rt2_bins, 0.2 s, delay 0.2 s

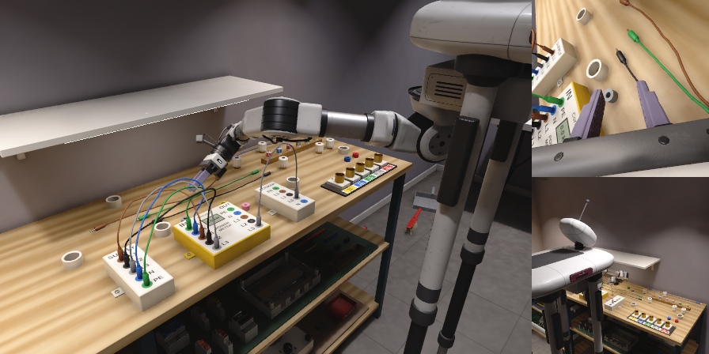R 800 324 80, 3 84 -55, 86 -30 -41, 41. Base. Camera -97 882 611, 64 -63 -43, -70 -71 0

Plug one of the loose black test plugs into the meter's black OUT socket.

0 131 150 120 126 102 148 145 128 128 128
